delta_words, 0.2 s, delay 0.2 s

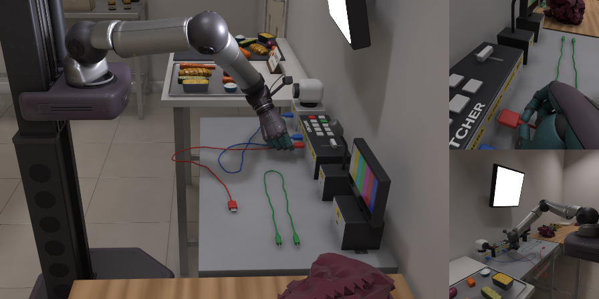R 215 687 1293, 52 85 3, 3 2 -100, 0, tips 16 36 106, 19 53 108, 7 45 64, -10 43 57, -22 41 52. Base. Camera 1518, 1 47 88, 100 -1 0

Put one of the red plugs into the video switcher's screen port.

R right 14 up 1 away 1 tipaway 0 open 1t502504498i501495497m500500499r500500500l500500500 B500500500
